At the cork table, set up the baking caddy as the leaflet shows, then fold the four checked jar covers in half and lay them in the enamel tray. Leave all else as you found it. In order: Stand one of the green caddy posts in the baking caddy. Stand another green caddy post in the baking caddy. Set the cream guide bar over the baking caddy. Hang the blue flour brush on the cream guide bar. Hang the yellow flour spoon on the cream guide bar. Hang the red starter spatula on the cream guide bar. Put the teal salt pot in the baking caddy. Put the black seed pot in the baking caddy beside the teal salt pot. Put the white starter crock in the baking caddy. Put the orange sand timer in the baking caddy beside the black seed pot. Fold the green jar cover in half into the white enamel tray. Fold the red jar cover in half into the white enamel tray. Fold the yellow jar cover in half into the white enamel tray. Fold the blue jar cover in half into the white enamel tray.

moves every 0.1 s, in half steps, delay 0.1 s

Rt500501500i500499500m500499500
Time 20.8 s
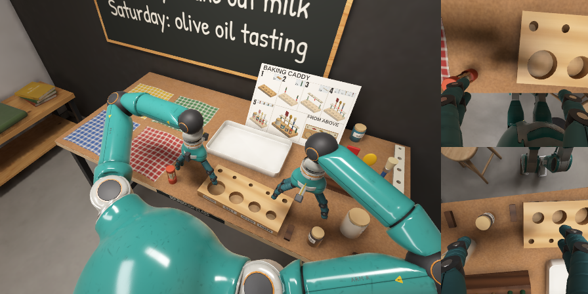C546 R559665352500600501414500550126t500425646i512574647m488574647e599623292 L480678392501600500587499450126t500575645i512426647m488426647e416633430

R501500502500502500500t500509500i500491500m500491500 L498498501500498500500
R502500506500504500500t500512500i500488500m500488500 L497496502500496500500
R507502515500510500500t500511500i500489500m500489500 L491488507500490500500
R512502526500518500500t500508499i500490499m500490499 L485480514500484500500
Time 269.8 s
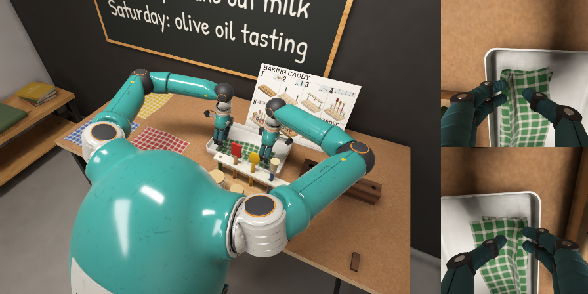C546 R547689425499600500453500412023t500479645i512519647m488519647e589627362 L503691448500600500547500588022t500520645i512481647m488481647e429627455

hold
hold
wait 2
R497504500496500501500t500501499i500498499m500498499 L500502500497500502500t500498500i500502500m500502500
R496506501494500502500t500505499i500495499m500495499 L500506500491500505500t500491497i500507498m500507498
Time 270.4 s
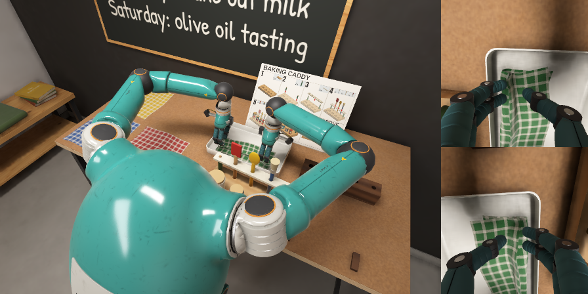C546 R547689424499600499453499412022t500480645i512519647m488519647e588627363 L503691448499600499547502589022t500520645i512481647m488482647e429626455

R495512504489500506500t500501500i500498500m500498500 L502510499485500509500t500498499i500502499m500502499
R495516506486500508500t500504499i500497499m500497499 L502514499481500512500t500491497i500507498m500507498
R495518506485500509500t500499501i500502500m500502500 L502516499479500512500t500502502i500499501m500499501
R494518505486500508500 L500516497479500512500t500498500i500502500m500502500
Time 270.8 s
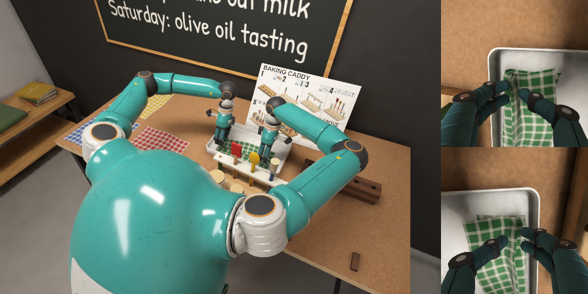C546 R546692425494599489454488412016t500483644i512516646m488516646e585630366 L503694447492599485546517587009t500513643i512487645m488487645e433629454

R494516502491500505500t500498501i500502501m500502501 L500514497486500508500t500504502i500497501m500497501
R497516500494500502500 L499514498494500505500i500498501
R498516501 L499514498
R500516500 L499514498
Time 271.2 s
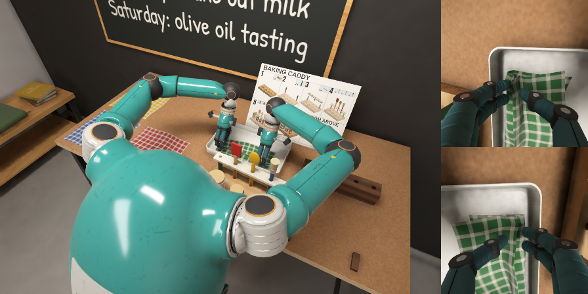C546 R545696426491598484454482413020t500481645i512518647m488518647e583633369 L503697447487597478545525586015t500516645i512484647m488485646e436632454

R500516500 L500514500500500500500
R499514498 L500512500
R499510498 L499510498
R500506500 L499506498
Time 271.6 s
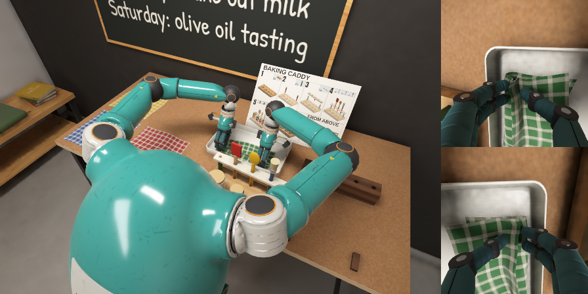C546 R545699425491598484454482413020t500481645i512518647m488518647e583634368 L503699446487597478545525586015t500517645i512484647m488484646e436633453

R500504500 L500504500
hold
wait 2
R500502500 L500500500
R500504500t500504500i500495500m500495500 Lt500496500i500505500m500503500
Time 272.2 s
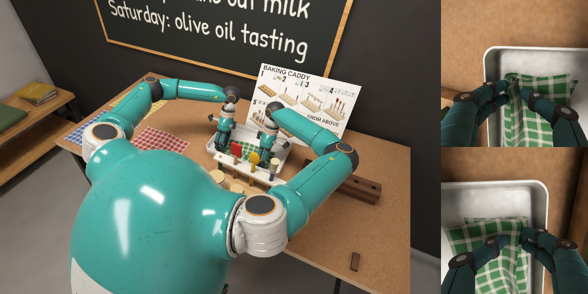C546 R545700425491598484454482413020t500481645i512518647m488518647e583635368 L503700446487597478545525586015t500517645i512484647m488484646e436634453

R500504500t500505500 Lt500495500m500504500
Ri500494500m500494500 Li500506500
Rt500504501i500494500m500494500 Lt500495500i500506499m500504500
Rt500504501i500494500m500494500 Lt500495500i500506499m500504500
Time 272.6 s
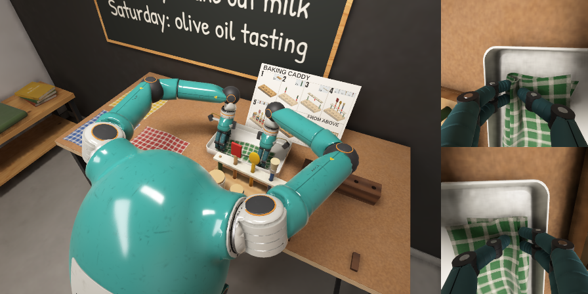C546 R545700425491598484454482413010t500486645i512513647m488513647e583635368 L503700446487597478545525586007t500512645i512489647m488488646e436634453

Rt500505500i500494499m500494499 Li500505500m500504500
Rt500506499i500493499m500494499 L500502500t500495500i500504500m500504500
Rt500506500m500494500 Lt500495500i500505500m500504500
Rt500505500i500495500m500495500 Lt500494499i500506499m500505500
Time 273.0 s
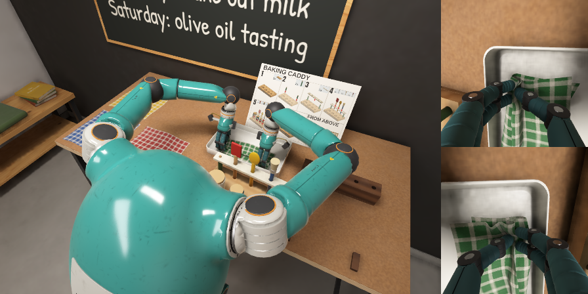C546 R545700425491598484454482413000t500491646i512507647m488507647e583635368 L503700446487597478545525586000t500508646i512493647m488491647e436634453

Rt500506500i500494500m500494500 Lt500498499i500507499
Rt500501499m500493499 Lm500507500
Rt500513494i500490496m500488495 Li500503498m500507499
Rt500525486i500482490m500479489 Lt500495498i500504498m500503499
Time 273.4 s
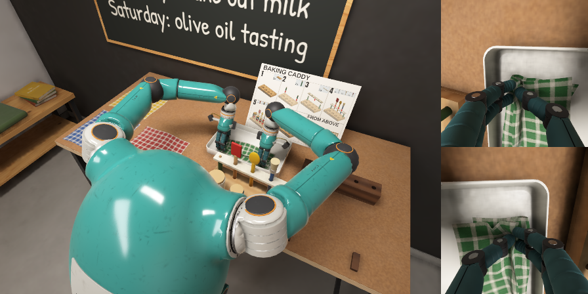C546 R545700425491598484454482413000t500491647i512504648m488506649e583635368 L503700446487597478545525586000t500510647i512495648m488494648e436634453

Rt500533479i500477486m500473484 Lt500484493i500512495m500510495
Lt500474486i500520490m500517490
Lt500468479i500526485m500524486
Lt500470481
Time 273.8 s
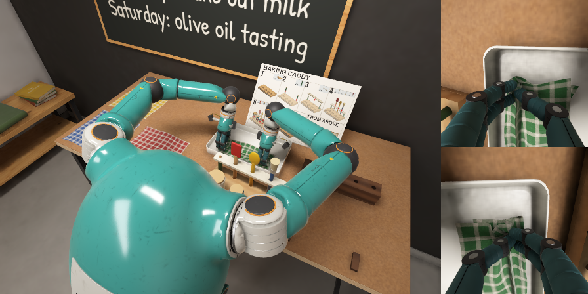C546 R545700425491598484454482413000t500494646i512499645m488506648e583635368 L503700446487597478545525586000t500507646i512496647m488495647e436634453

Li500524486m500522487
Lt500472482
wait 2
R501498502 L501496502
R501492502502500499500 L500492503502500499500
R502484503504500499500 L500486503505500496500
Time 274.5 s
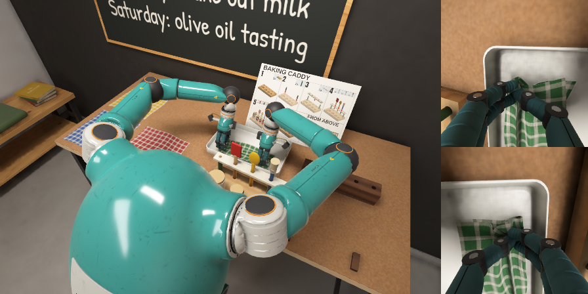C546 R545700425491598484454482413000t500494646i512499645m488506648e583635368 L503699447487597478545525586000t500506645i512497647m488496646e436633453

R504478505504500499500 L502480503508500497500
R504476505505500496500t500530480 L502478503508500497500
R504476505505500496500 L504480505506500495500
R502476503505500496500 L504478505506500495500
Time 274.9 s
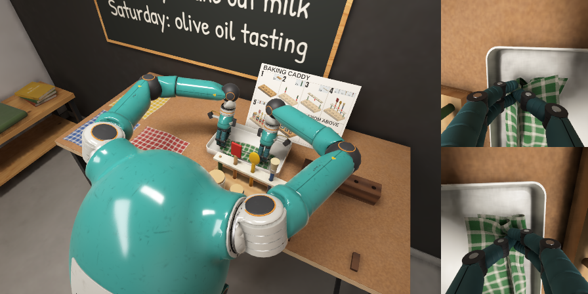C546 R546695426493599488454486412000t500494646i512498645m488506648e584632368 L504695447490598483546520587000t500506645i512497647m488496646e434630454

R502478503503500498500 L501478504508500497500
R504476505503500498500e503480498 L502478503508500497500
R504476505504500499500e503480498 L502480503506500495500
R502482503503500498500 L501484504505500496500
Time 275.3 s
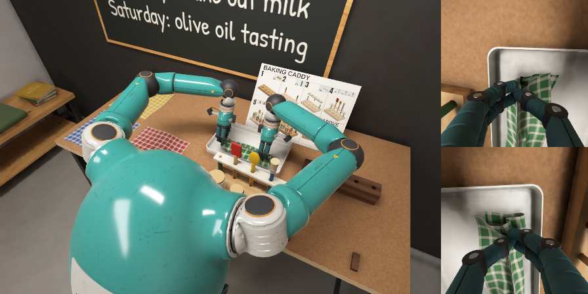C546 R546690427495599491454490412000t500494646i512498645m488506648e585628367 L504691448493599488546513588000t500506645i512497647m488496646e433627454

R500488503503500498500 L501490504
L501496502502500499500
hold
hold
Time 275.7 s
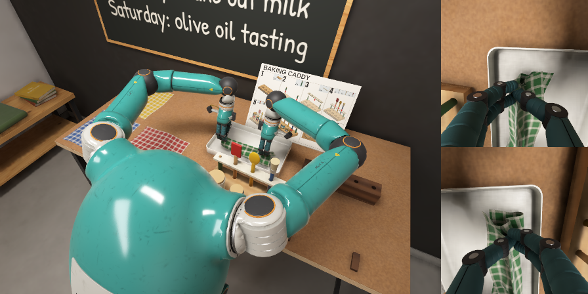C546 R546688428496600493454492412000t500494646i512498645m488506648e585627367 L505689449495599491546511588000t500506645i512497647m488496646e432627454

hold
R501496502 L500496500
R502490503 L501490502503500500500
R504480505503500498500 L504480505504500499500
R505470506505500496500 L505472509505500496500
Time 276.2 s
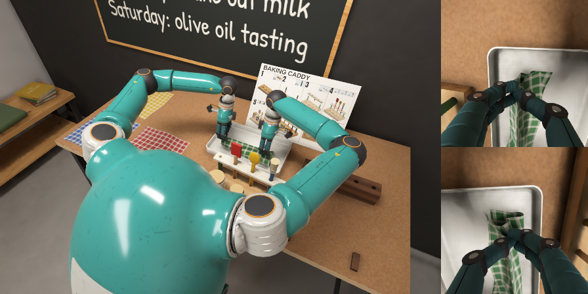C546 R547686428496600493454492412000t500494646i512498645m488506648e585626367 L505687449495600492546509588000t500506645i512497647m488496646e433625454

R506464508506500498500 L506466511506500495500
R506462511506500498500 L506464511508500497500
R506464511505500496500 L506464511508500497500
R507464512505502496500 L508462514508500497500
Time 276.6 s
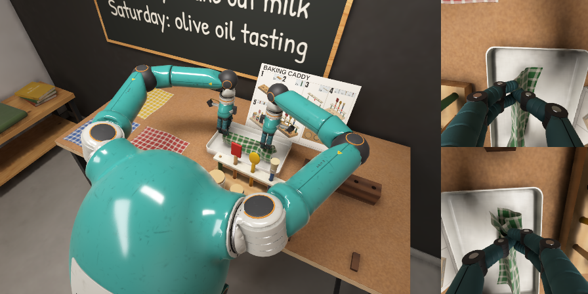C546 R548678430498600498454497411000t500495646i512496644m488506648e585622367 L506680452498600497547504588000t500506645i512497647m488496646e432621454

R509464515506502495500 L509464518506500495500
R513462520509500495500 L512464521506500495500
R514462525509498495500 L513464523508500497500
R514464525506500495500 L516464523509500495500
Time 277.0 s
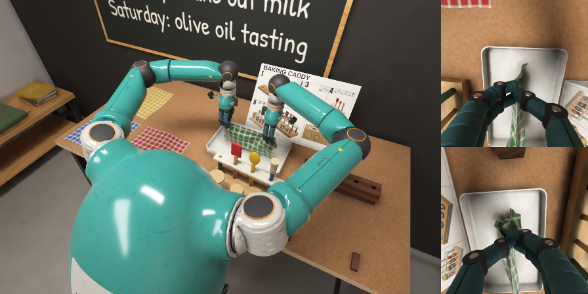C546 R550670434501600503453504412000t500495646i512496644m488506648e584618367 L509671456501600502547498588000t500506645i512497647m488496646e433617454

R514466525506500495500 L515464526509500495500
R515464526509500495500e492476506 L515464526509500495500
R516468528509500495500e494478502 L515468526508500494500
R519474528511500494500 L516474528508500494500
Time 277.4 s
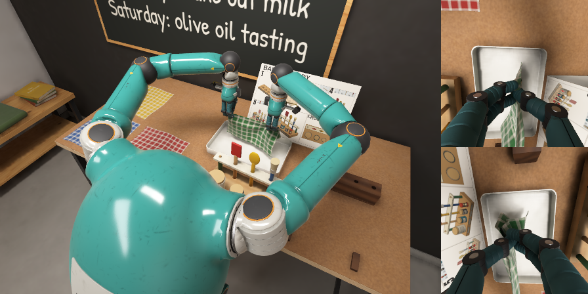C546 R553662440505599509454510412000t500495646i512496644m488506648e583614369 L512664461505600509546490588000t500505645i512497647m488496646e435613453

R519482531509500493500 L517480532511500494500
R516486531508500494500 L519484531511500494500
R512492521508500497500 L513492523508500497500
R507496512506500498500 L507496512505500496500
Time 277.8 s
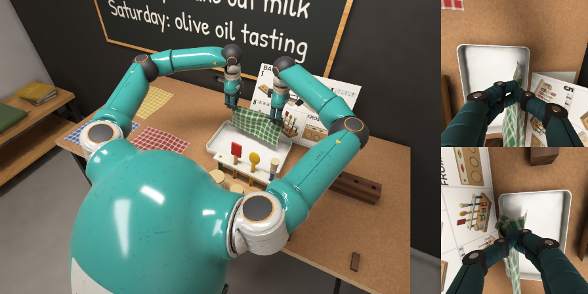C546 R557658446509598515454518413000t500495646i512496644m488506648e581612370 L516659468509598515546482587000t500505645i512497647m488496646e437612452

R505498506
hold
R500500500
hold
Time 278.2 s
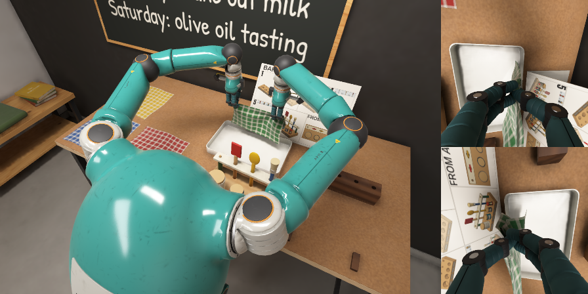C546 R558658448510598517454520413000t500495646i512496644m488506648e581612370 L516659469510598517546481587000t500505645i512497647m488496646e436612453

hold
hold
hold
hold
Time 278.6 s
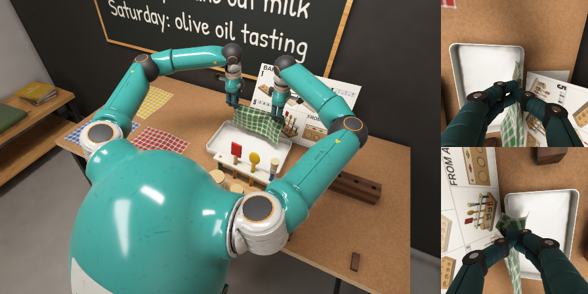C546 R558658448510598517454520413000t500495646i512496644m488506648e581612370 L516659469510598517546481587000t500505645i512497647m488496646e436612453

hold
hold
hold
hold
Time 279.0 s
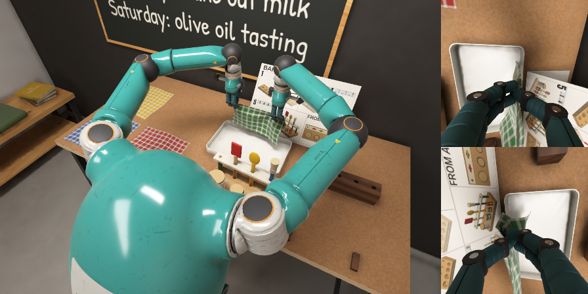C546 R558658448510598517454520413000t500495646i512496644m488506648e581612370 L516659469510598517546481587000t500505645i512497647m488496646e436612453

hold
hold
hold
hold
R505500506502500499500 L503500508
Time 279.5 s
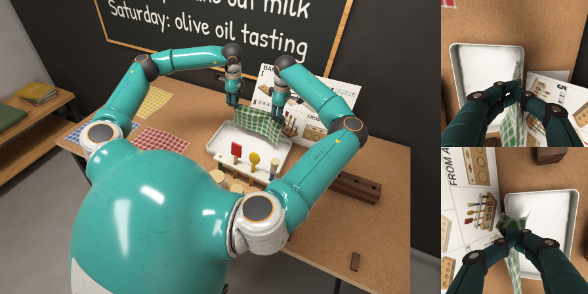C546 R558658448510598517454520413000t500495646i512496644m488506648e581612370 L516659469510598517546481587000t500505645i512497647m488496646e436612453

R509500515503500498500 L508500517503500500500
R518498529505500496500 L518498529508500497500
R523496540509500495500 L525498542511500494500
R527498548511500494500 L527498548511500494500
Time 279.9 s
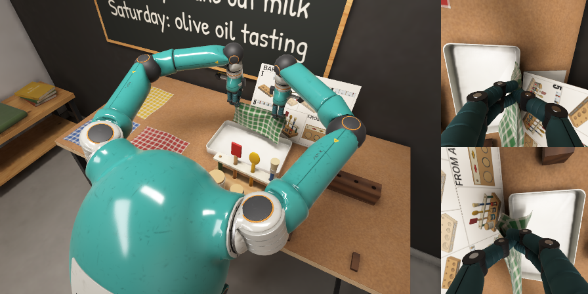C546 R561658452512597520455523414000t500495646i512496644m488506648e579613372 L519659474512597520545477586000t500505645i512497647m488496647e439612452

R528498546511500494500 L527498548511500494500
R525500546511500494500 L527498548511500494500
R525504542509500493500i500485491 L525504542508500494500
R518518529506500495500 L516518528506500495500
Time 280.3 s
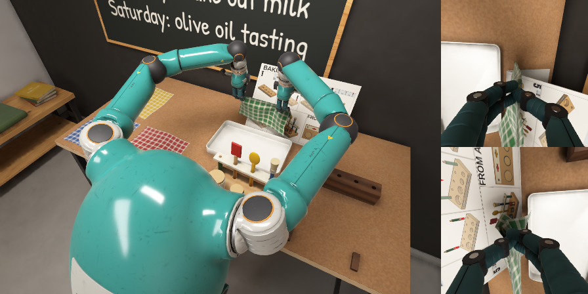C546 R566657461515595526456530416000t500495646i512496644m488506648e576614375 L524659483515595526544470584000t500505645i512497647m488495647e443613451

R508532514 L508532514
R502542506e502512499 L503540508
R501544502e505514496 L501544502
R498540497 L498542497
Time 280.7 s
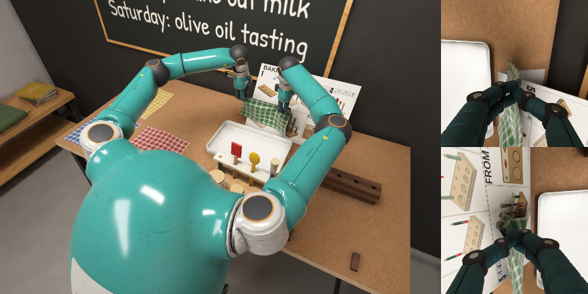C546 R568664466517594529456534417000t500495646i512496644m488506648e575617377 L527666487517594529544467584000t500505645i512497647m488495647e445617451

R494536489 L493538491e488510504
R490526480 L488526481
R482518471 L484518472
R481518466 L480518467
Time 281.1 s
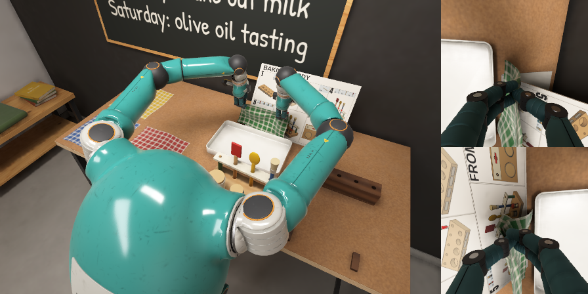C546 R567671463517594529456534417000t500495646i512496644m488506648e578620374 L525673485517594529544466583000t500505645i512497647m488495647e441619452

R483514468 L480516467
R483516468 L483518468498500501500
R481520469498500501500 L481520469
R482522471497500502500 L481522469
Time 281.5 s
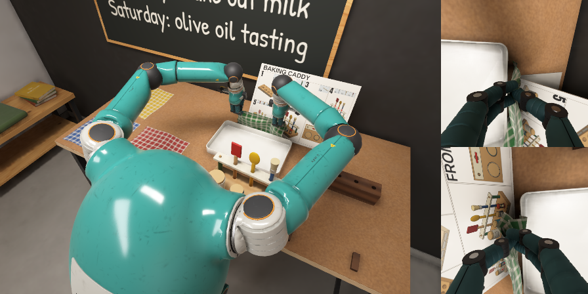C546 R563675456517594529456534417000t500495646i512496644m488506648e582621370 L521677477517594529544467584000t500505645i512497647m488495647e436620454

R482520471 L482522471497500502500
R484522472 L485522474
R486524475498500501500 L486524475
R486526475 L486526475498500501500
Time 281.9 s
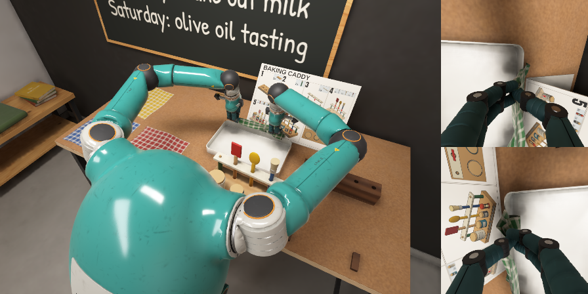C546 R559680450516595528456532416000t500495646i512496644m488506648e585624367 L518682471516595528544468584000t500505645i512497647m488495647e433622454

R487526477498500501500 L486526478
R487526477498500501500 L487526480497500500500
R488524479498500501500 L487526480
R488526479 L488526479498500501500
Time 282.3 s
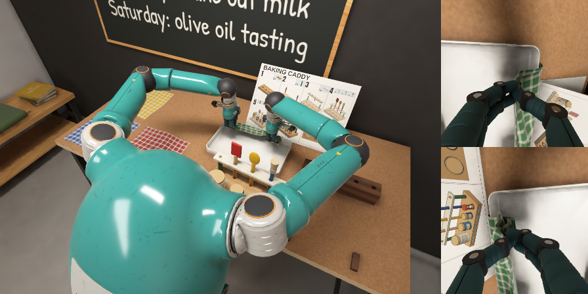C546 R556685445516595527456531416000t500495646i512496644m488506648e586626366 L515687467516595527544469584000t500505645i512497647m488495647e431624455

R490526480498500501500 L488524479
R490524480497500502500 L490526480498500501500
R488524481 L489524483498500501500
R490518487 L492518486
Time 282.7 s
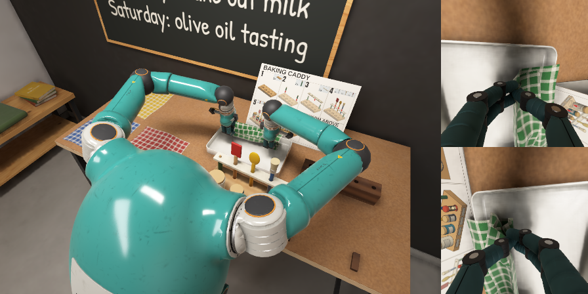C546 R554691440515596526455530415000t500495646i512496644m488506648e587629364 L512693462515595526544470585000t500505645i512497647m488495647e429628455

R494510492 L494510492498500501500
R498504497
L499502498
hold
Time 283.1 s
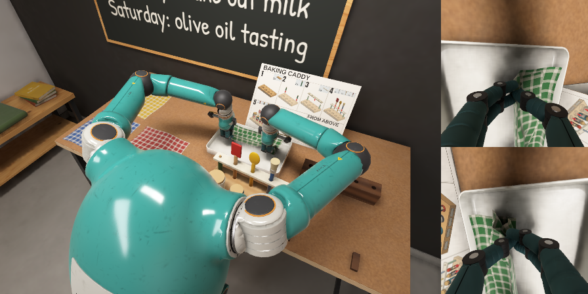C546 R553693439515596526455529415000t500495646i512496644m488506648e587630364 L511695460514596525545471585000t500505645i512497647m488495647e429628455

hold
R501496502 L501496502
R502490503498500501500e500488503 L502490503
R505480506 L503480508498500501500e503484500
R507474509498500501500 L506472511
